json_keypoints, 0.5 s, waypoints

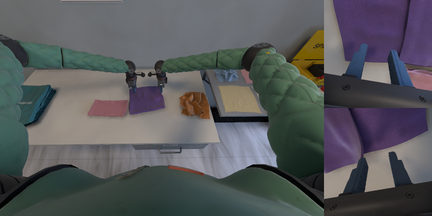R 785 7 872, -1 0 -100, 100 0 -1, 36. L 782 219 872, 0 0 -100, -100 0 0, 36. Base. Head 0 56. Camera 139 2 1577, 55 0 -84, 0 -100 0
{"right": {"points": [785.9, 7.2, 992.2, 757.2, 7.2, 872.3, 813.3, 7.0, 872.0]}, "left": {"points": [782.5, 218.8, 992.0, 754.3, 218.7, 872.1, 809.9, 218.5, 871.9]}, "base": [0.0, 0.0, 0.000], "head": [-0.001, 0.979]}

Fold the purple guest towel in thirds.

{"right": {"points": [813.2, 16.3, 989.9, 785.2, 16.5, 869.9, 841.3, 17.7, 869.9]}, "left": {"points": [743.0, 198.5, 993.1, 717.4, 198.4, 873.0, 769.9, 199.6, 873.2]}, "base": [0.0, -0.2, 0.000], "head": [0.000, 0.978]}
